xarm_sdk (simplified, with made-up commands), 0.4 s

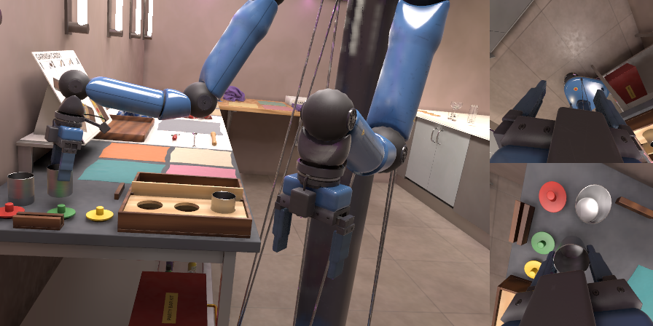R 562 -433 938, 17 -3 -99, -17 -98 0, 59. L 497 269 984, 0 0 -100, 0 -100 0, 94. Base. Camera 1032 581 1286, -73 -63 -26, -67 74 10
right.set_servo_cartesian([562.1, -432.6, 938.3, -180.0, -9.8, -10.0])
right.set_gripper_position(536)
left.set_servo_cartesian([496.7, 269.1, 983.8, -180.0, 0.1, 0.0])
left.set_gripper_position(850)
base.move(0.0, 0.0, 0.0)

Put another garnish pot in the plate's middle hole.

right.set_servo_cartesian([552.2, -399.6, 973.6, -179.9, -9.7, -10.0])
right.set_gripper_position(482)
left.set_servo_cartesian([496.4, 269.4, 983.9, -180.0, 0.0, 0.0])
base.move(0.1, 0.1, 0.0)
